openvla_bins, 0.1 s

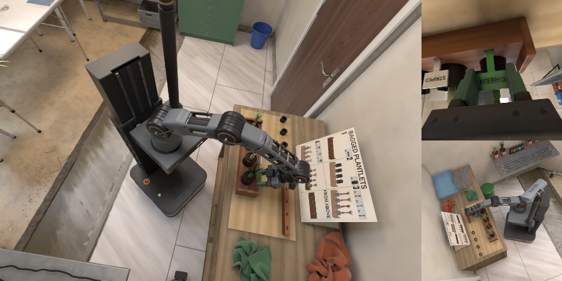R 239 178 907, -62 29 73, -16 86 -48, 45. Base. Camera 965, 11 -47 -88

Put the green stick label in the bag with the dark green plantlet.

127 130 132 128 128 128 161 128 128 128
